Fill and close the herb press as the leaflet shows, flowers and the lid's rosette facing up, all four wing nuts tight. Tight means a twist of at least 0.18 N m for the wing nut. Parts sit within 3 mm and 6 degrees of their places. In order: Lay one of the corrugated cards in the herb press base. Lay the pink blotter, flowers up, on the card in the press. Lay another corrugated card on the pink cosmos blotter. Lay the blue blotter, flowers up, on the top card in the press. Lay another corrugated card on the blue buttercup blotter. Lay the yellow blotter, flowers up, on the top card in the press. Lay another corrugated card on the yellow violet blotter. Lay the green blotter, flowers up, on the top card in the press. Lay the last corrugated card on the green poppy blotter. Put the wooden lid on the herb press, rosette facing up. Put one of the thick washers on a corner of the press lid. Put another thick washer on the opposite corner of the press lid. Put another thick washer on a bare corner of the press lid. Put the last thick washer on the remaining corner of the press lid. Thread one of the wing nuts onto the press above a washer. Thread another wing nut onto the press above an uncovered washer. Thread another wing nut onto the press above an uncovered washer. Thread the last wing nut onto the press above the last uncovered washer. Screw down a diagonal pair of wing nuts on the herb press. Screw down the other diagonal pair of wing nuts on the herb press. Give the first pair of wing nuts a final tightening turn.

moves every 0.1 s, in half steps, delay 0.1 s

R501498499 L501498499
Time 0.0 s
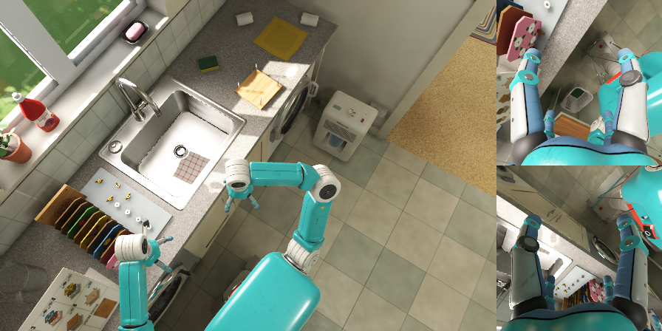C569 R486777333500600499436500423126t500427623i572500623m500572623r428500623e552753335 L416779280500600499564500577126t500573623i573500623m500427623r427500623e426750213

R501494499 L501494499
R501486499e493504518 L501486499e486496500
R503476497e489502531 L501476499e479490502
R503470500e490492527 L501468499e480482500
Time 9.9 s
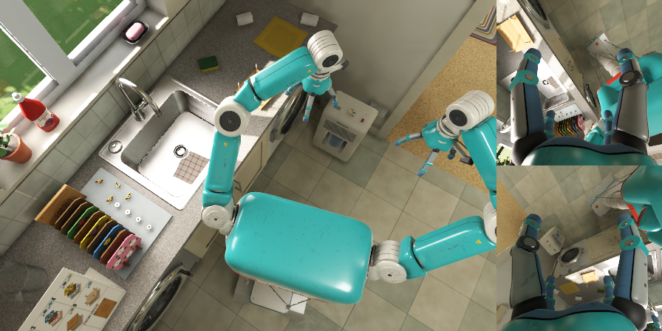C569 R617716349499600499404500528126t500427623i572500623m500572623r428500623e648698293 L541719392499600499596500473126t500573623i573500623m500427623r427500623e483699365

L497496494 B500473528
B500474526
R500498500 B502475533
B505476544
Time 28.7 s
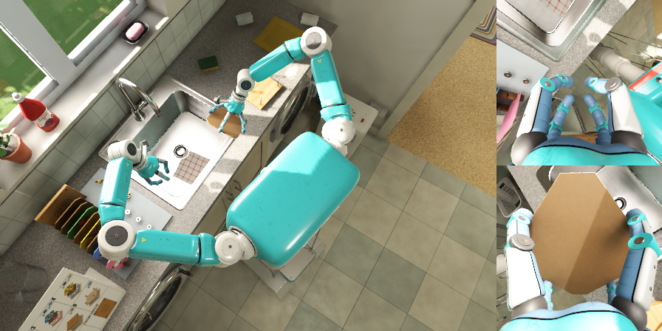C569 R470815425462584462533551580126t500419618i581500618m500579619r421500619e551734455 L411792350534593489558488581028t500520623i521500623m500479623r480500623e403732285

R555520613519512476500 L436518399477556529500e503494464
R556520611519512476500 L436518401477556529500e503496456
R556520611518512478500 L436520399477556531500e505500448
R556520611518512478500 L438524399479556530500e507504440
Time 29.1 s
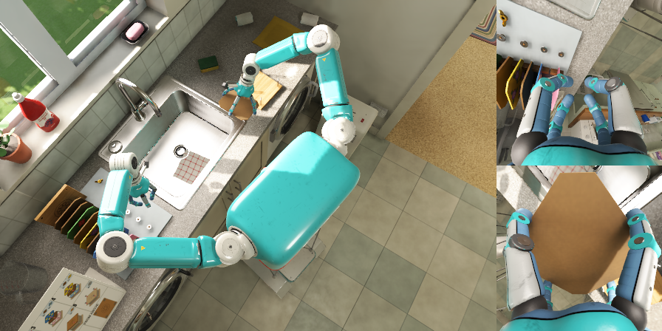C569 R482820450475594477547533582126t500419618i581500618m500579619r421500619e557732456 L396797328504594465586515549028t500520623i521500623m500479623r480500623e403731277

R557520613519512476500 L442534405481548526500
R556520611519512476500 L448550415486536520500
R554522607518510478500e500528510 L459558435492522512500
R552526605518510478500 L475550459496510506500
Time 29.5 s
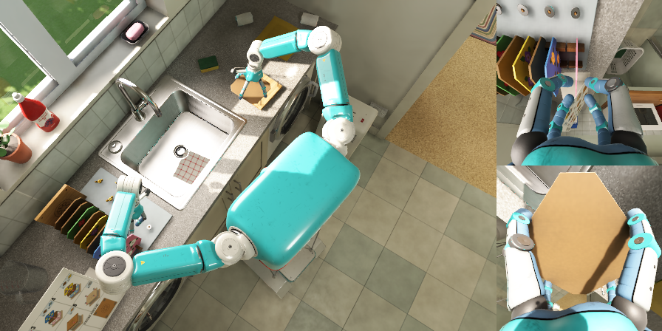C569 R495825475490599491558513581126t500419618i581500618m500579619r421500619e559734457 L383806308476587458593534517028t500520623i521500623m500479623r480500623e405733264

R542534585514508484500 L488532480
R523542547508506490500 L496514492
R510534516
R502514502
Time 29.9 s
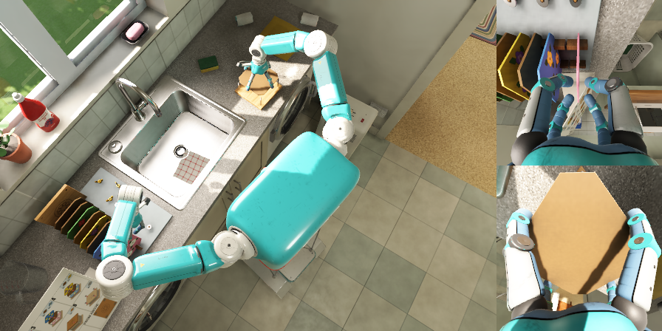C569 R502833490500600499563500578126t500419618i581500618m500579619r421500619e557741459 L380813304473586457592535514028t500520623i521500623m500479623r480500623e405736261

hold
hold
hold
hold
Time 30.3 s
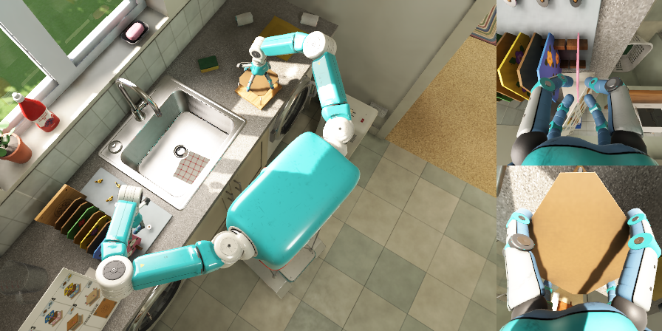C569 R502835490500600500563500578126t500419618i581500618m500579619r421500619e556743459 L381812304473587457592535514028t500520623i521500623m500479623r480500623e405736261

hold
R502510500 L498508494
R500526502500502498500 L494520490
R500542500 L490530484
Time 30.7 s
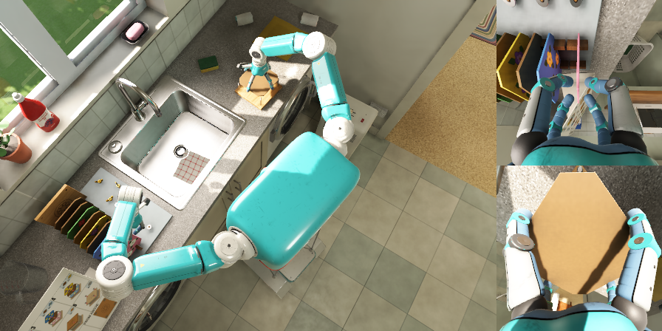C569 R502835491500600500563500578126t500419618i581500618m500579619r421500619e556743459 L380813304473587458592535514028t500520623i521500623m500479623r480500623e404737261

R500552500 L488534482
R500552500i489499505m499489505r512499505 L490530484
R500546498e484530500 L494522486
R502532500i489499505m499489505r512499505e488522500 L498510492
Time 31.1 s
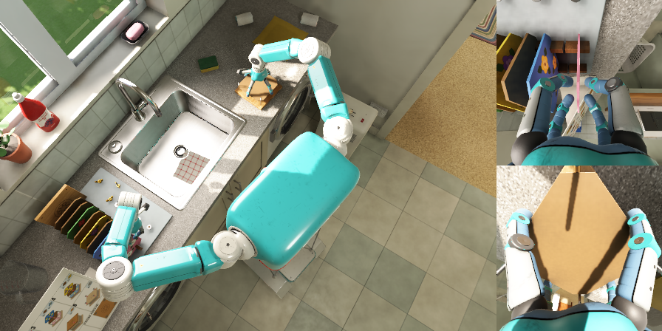C569 R502847491501600500563500577126t500419618i581500618m500579619r421500619e552751460 L378821300474587457592535514028t500520623i521500623m500479623r480500623e404740260

R502522498i489499505m499488505r512499505e492516500 L500502496
Ri489499505m499488505r512499505e494506500
Ri489499505m499488505r512499505
Ri489499505m499489504r512499504
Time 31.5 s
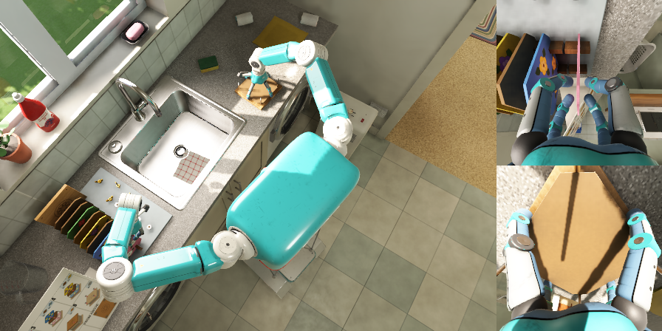C569 R502852491501600500563500577126t500419618i581500618m500579619r421500619e550754460 L377822300473587457592535514028t500520623i521500623m500479623r480500623e404740260

Ri489499505m499489504r512499504
Rt500505503i492499504m499492504r509499504 Lt500496500i495500500m500505500r504500500
Rt500502501i497500502m500497502r503500502 Lt500495500i494500500m500506500r505500500
Rt500499500i501500500m500501500r499500500 Lt500495500r505500500
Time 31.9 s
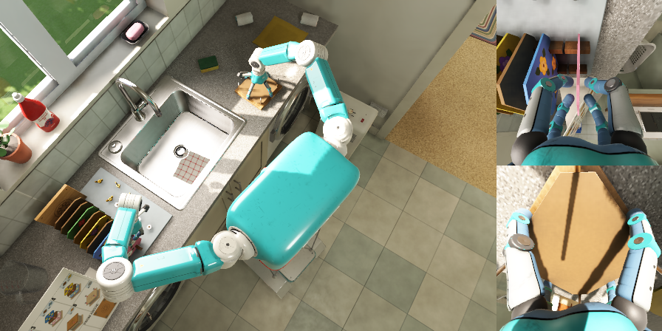C569 R502852491501600500563500577126t500419618i581500618m500579619r421500619e550754460 L377822300474587457592535514024t500518623i519500624m500481624r481500623e404740260

R502494500t500498498i502500498m500502498r498500498 Lt500495500i494500500m500506500r505500500
R502490500t500497498i503500498m500503498r497500498 Lt500495500i494500500m500506500r505500500
R502472498t500496497i504500497m500504497r496500497 Lt500495500i494500500m500506500r505500500
R500450498t500491493i510500493m500511492r488500492 Lt500495500i494500499m500506499r506500500
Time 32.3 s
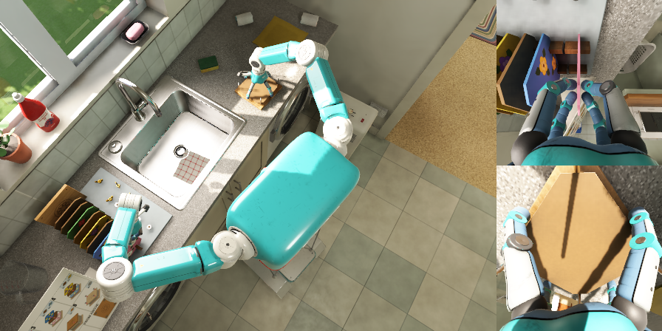C569 R502851491501600500563500577126t500416616i584500616m500582618r418500617e551753460 L377822300474587457592535514012t500512623i513500624m500487624r487500623e404740260

R500420500498502500500i508500494 Lt500495500i493500499m500507499r506500500
R502402498 Lt500500499i498500499m500502499r504500499
R502410498e518450494 Lt500493496i489500494m500511494r510500494
R502436498r499500499e510464494 Lt500487491i481500487m500519487r518500487
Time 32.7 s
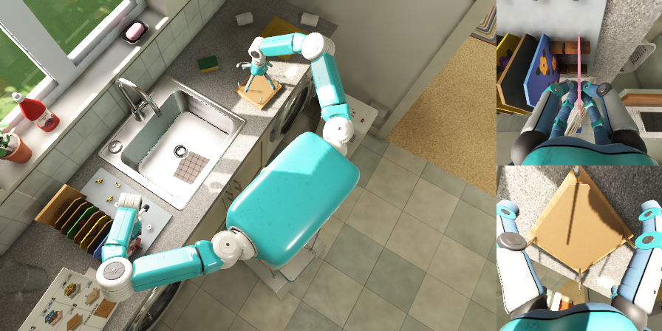C569 R502834491501600499564500577126t500408610i591500611m500591611r408500610e555744459 L377822300473587457592535514008t500511624i510500624m500490624r490500624e404740260

R502466498e504484498 Lt500483489i475500482m500525482r523500483
R502488500i502500499e502494498 Li477500484
Lm500523484r521500485
hold
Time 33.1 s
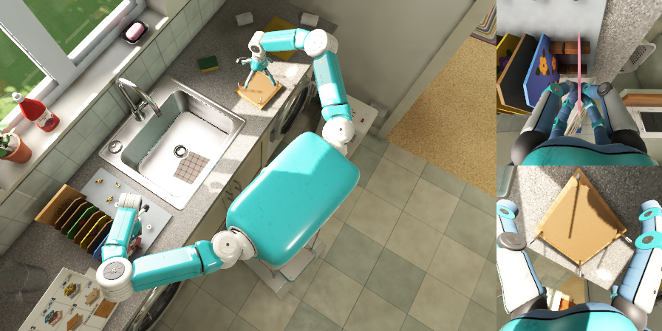C569 R502828491501600499564500577126t500408610i592500610m500591611r408500610e557739458 L377822300473587457592535514003t500508622i508500623m500492623r492500622e404740260

hold
hold
hold
R494492482498498504500 L508478508
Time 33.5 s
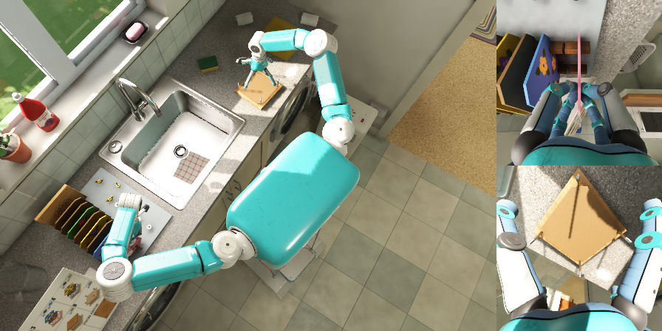C569 R502828491501600499564500577126t500408610i593500610m500591611r408500610e556739458 L377822300473587458592535514003t500508622i508500623m500492623r492500622e404740260

R485484462494496508500 L516456520
R475474437490492514500 L527432539502498498500
R468466417486490518500 L539418555504492496500e501468532
R462462405484490522500 L554434577508476488500e497468554
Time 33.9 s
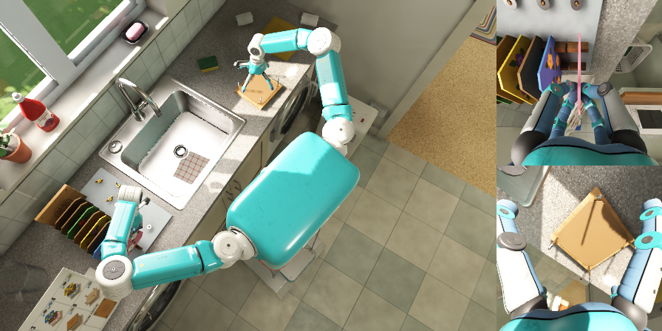C569 R497824481494600493560509579126t500408610i593500610m500591611r408500610e559737458 L381812306475587458593534516003t500508622i508500623m500492623r492500622e404737261

R458462399483488524500 L564462593514460478500
R458464399483488524500e514484496 L570478600519450472500
R456460397483488524500e510486496 L572482602521448472500
R458460397483488524500e504494498 L572484600521448472500
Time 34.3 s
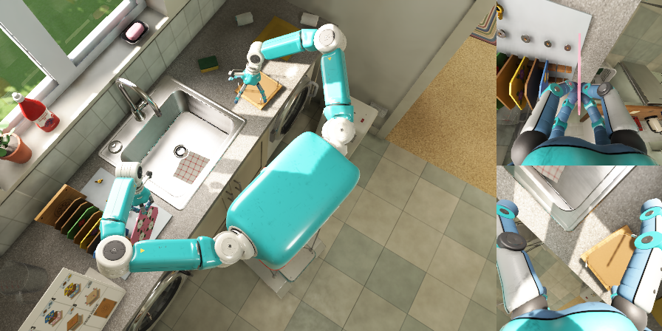C569 R488816459478595480550529582126t500408610i593500610m500591611r408500610e563733457 L396804327501594465587517547003t500508622i508500623m500492623r492500622e403733274

R460462397481488524500e498496498 L572484600521448472500
R458460397481488524500 L574482600521448472500
R458462397483486524500 L572484598521450472500
R458462399483486524500 L572484598521450472500
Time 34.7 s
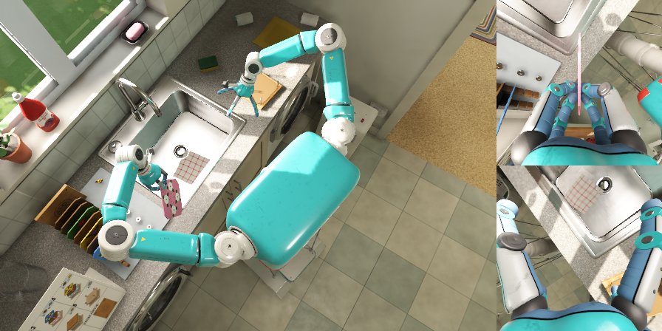C569 R478808436464587466536547581126t500408610i593500610m500591611r408500610e563731457 L412801350531594485563492578003t500508622i508500623m500492623r492500622e402735285

R458462399482488522500 L574482598521448472500e499510530
R460464403484490522500 L572484598521448472500e499510526
R464468409486490522500 L572484598521448472500e499512526
R474474431488492516500 L572484594521450472500e501508526
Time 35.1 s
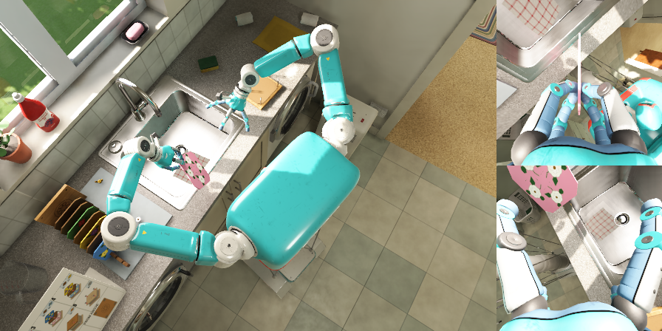C569 R468800414454575452520561577126t500408610i593500610m500591611r408500610e559732457 L428798372549586515525470592003t500508622i508500623m500492623r492500622e401737292

R483482454492494510500 L568484588519454476500
R493488476496496506500 L554488569514464480500
L537490545512476486500
L518494520506486494500
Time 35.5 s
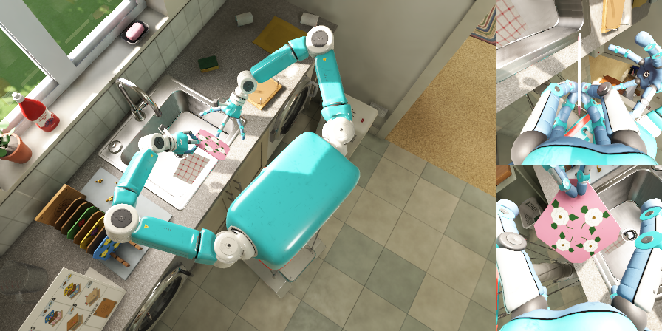C569 R464797406451569446513566574126t500408610i593500610m500591611r408500610e555734456 L441795390554574540490458590003t500508622i508500623m500492623r492500622e402739298

L508498504502496498500
hold
hold
L500496498
hold
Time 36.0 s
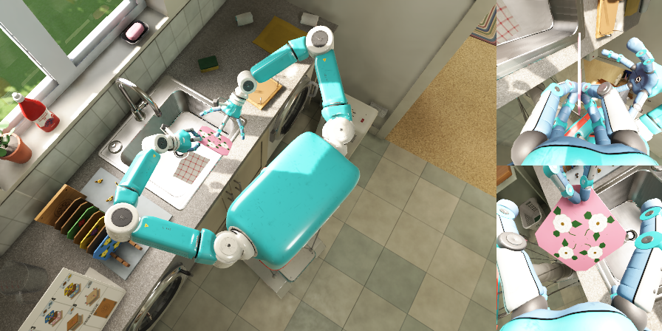C569 R464797406451569446513566574126t500408610i593500610m500591611r408500610e555734456 L443795392554572543486457589003t500508622i508500623m500492623r492500622e402739299

hold
hold
R492510490
R482522480
R473536471502498498500
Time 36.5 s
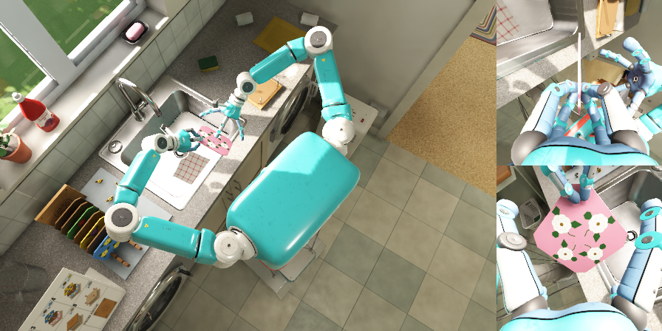C569 R463799405451569447512566574126t500408610i593500610m500591611r408500610e554735456 L443795392554572543486457589003t500508622i508500623m500492623r492500622e402739299

R465544465
R471540469502500500500
R481528476502500500500
R492512488
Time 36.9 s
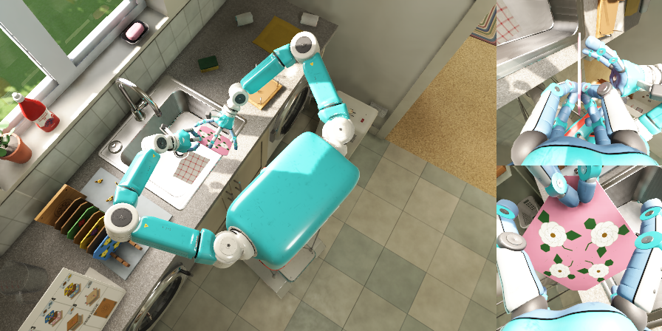C569 R456808398452570447513565575126t500408610i593500610m500591611r408500610e542738454 L442795392554572543486457589003t500508622i508500623m500492623r492500622e402739299

hold
R502498498
hold
Rt500504503i496500502m500496503r504500503
Rt500512509i488500508m500488509r512500509
Ri488500508
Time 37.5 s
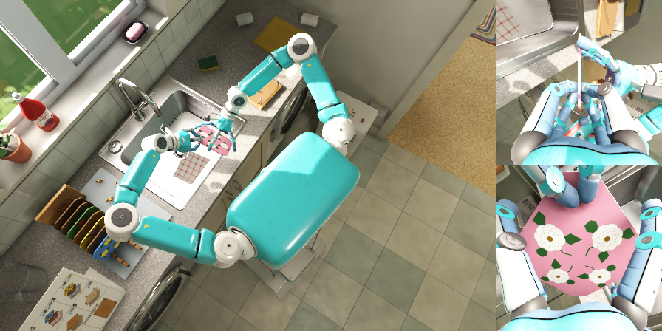C569 R456809397452570447512565575126t500408610i593500610m500591611r408500610e540738453 L443795392554572543486457589003t500508622i508500623m500492623r492500622e402739299

Rt500511508i488500508m500488508r509500506
Rt500504503i495500504r509500505
Rt500501500i499500501r505500503
Rt500504501i494500502m500490504r510500504
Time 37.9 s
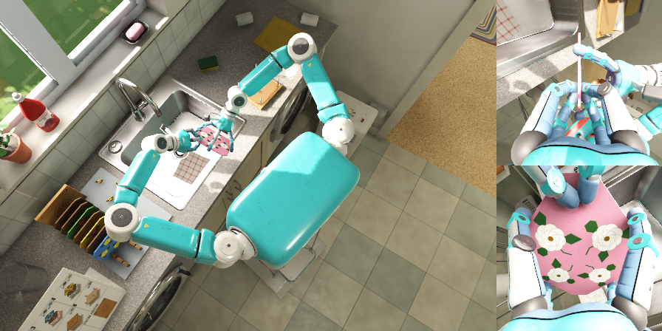C569 R456809397452570447512565575126t500418618i583500618m500581619r419500619e540738453 L442795392554572543486457589003t500508622i508500623m500492623r492500622e402739299

Rt500508503i487500505m500484506r514500506
hold
Rt500508504m500486505r513500505
Ri489500505
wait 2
Lt500492496i488500493m501512493r512500493
Lt500501500i499500500m500501500r501500500
Lt500502500i501500500m500499500r499500500
Lt500503500i502500500m500498500r497500500
Lt500503499i503500499m500497499r497500499
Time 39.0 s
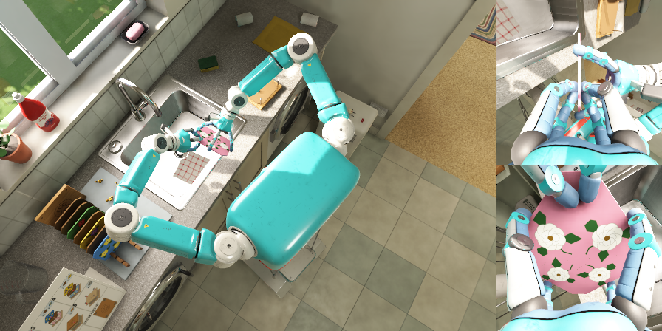C569 R456809398452570447512565575126t500418618i581500618m500579620r421500619e540738453 L442795392554572543486457589007t500511623i510500623m500490623r490500623e402739299

Ri489499505m501487505r512499505 Lt500508500i509500500m500491500r492500500
Ri489499505m501487505r512499505 Lt500510500i512500500m500488500r489500500
Ri489499505m501487505r512499505 Lt500507501r492500501
Ri489499505m501487505r512498505 Li505500500m500495500
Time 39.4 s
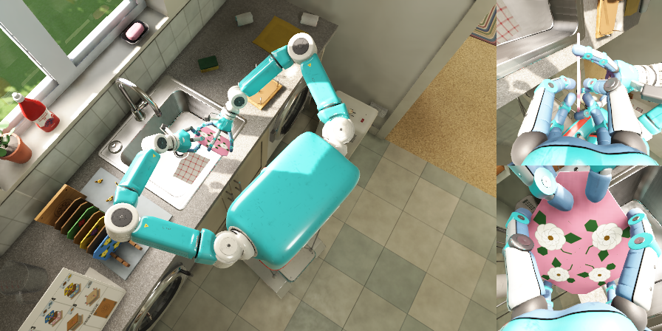C569 R456809397452570447512565575126t500418618i581500618m500579620r421500619e540738453 L443795392554572543486457589024t500519622i518500623m500482623r482500623e402739299

Rt500509504i489498505m501487505r512498505 Li501500500m500499500
Ri489498505m501487505r512498505 L496490494
Ri489498505m501487505r512498505 L484474484
Ri489498505m501487505r512498505 L463460467498504504500
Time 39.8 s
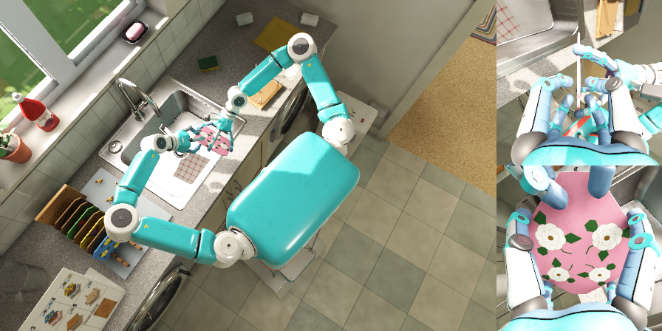C569 R456809398452570447512565575126t500419618i581500618m500579619r421500619e540738453 L442793391554572543486457589029t500521623i521500623m500479623r480500623e402739299

Ri489498505m501487506r512498505 L439454447494514508500
R506498510502502498500i489498505m501487506r512498505 L421468434490528516500
R515502530504504494500t501509504i489498505m501487506r511498505 L410494424483544524500
R529508557508506490500t501509504i489498505m501486505r511498505e528486507 L408512422479554528500e502496504
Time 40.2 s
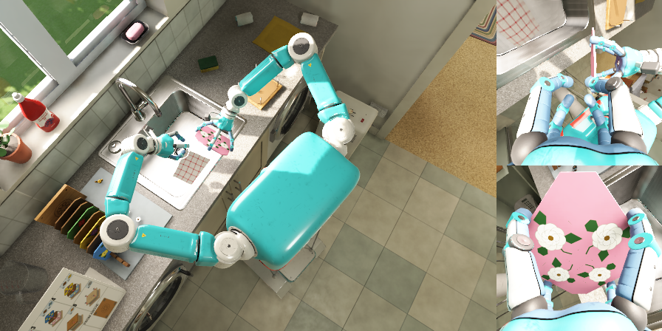C569 R456809399453571448514564576126t500419618i581500618m500579620r421500619e540738453 L427787379553579531504461592029t500521623i521500623m500479623r480500623e401736291

R542514585512508484500t501509504i489498505m501487505r511498505e538480507 L408518420477556529500e504494512
R552516601516510480500t501508504i489498505m501487505r511498505 L410518420477556529500e504494512
R555520611519512476500t501508504i489498505m502487505r511498505 L408518418477556531500
R555520613519512476500i489498505m502487505r511498504 L408518420479556532500
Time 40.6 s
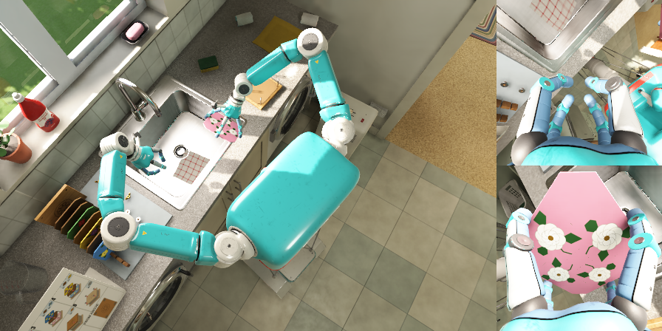C569 R466813419459582459526554580126t500419618i581500618m500579620r420500620e548734455 L406791361541591497548481586028t500521623i521500623m500479623r480500623e402736292

R555520613516514478500t501509504i489498505m502487505r511498504 L408518420477556529500
R555518611516514478500t501509504i489498505m502487505r511498504 L408518420477556529500
R555520611519512476500t501509504i489498505m502487505r511498504e518494500 L410518420479556530500e500494480
R555520611519512476500t501509504i489498505m502487505r511498505e510496500 L410520418479554530500e501494470
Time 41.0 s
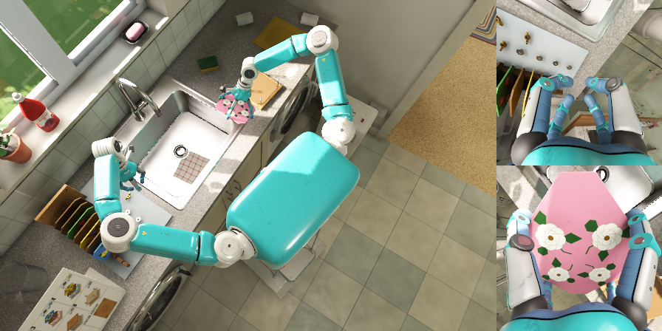C569 R478819444471592473542537582126t500419618i581500618m500579620r421500619e556733456 L385796343513595470581507559028t500521623i521500623m500479623r480500623e402736291

R555518611518512478500t501509504i489498505m502487505r511498505e508502502 L410522418479554530500e499498462
R555520613518512478500t501509504i489498505m502487505r511498505e502508504 L418534420481548528500
R555522613519512476500t501509504i489498505m502487505r511498505 L430552426486538522500
R554524609519512476500t501509504i489498505m502488505r511498504e494530510 L447558441490524514500
